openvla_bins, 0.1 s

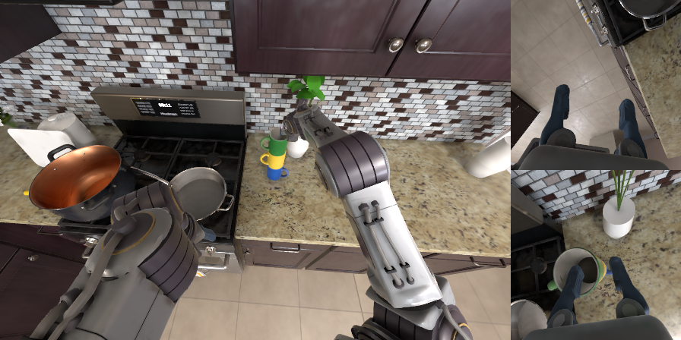R 130 -144 697, 2 -2 100, 100 7 -2, 39. L -128 158 365, 0 60 80, 76 -52 39, 72. Base. Camera 1684, 0 -60 -80

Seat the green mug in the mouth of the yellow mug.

124 140 115 119 128 128 254 128 128 128 128 128 128 255 128 128 128
